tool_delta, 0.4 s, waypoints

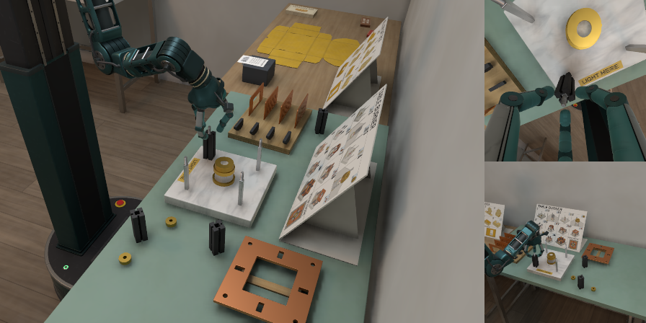R -58 636 946, 5 100 8, -98 6 -17, 40, tips 0 -29 152, 24 14 152, -25 14 152. Base. Camera 768, 3 62 78, 100 -5 0

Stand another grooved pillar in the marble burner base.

R550536455498502515505t500498500i503502501m498501501 B500500500
